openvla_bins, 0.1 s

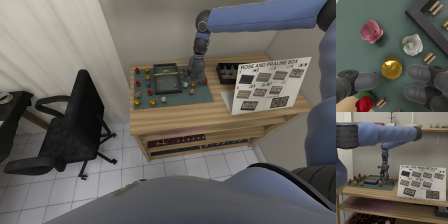R 175 -215 913, 1 55 84, -72 -58 38, 36, tips 0 -30 159, 15 29 161, -15 28 160. Base. Head -6 57. Camera 719, 0 -55 -84

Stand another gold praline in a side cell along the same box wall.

128 130 131 128 128 128 61 128 128 128 128 128 128 128 128 128 128 128 128 128 128
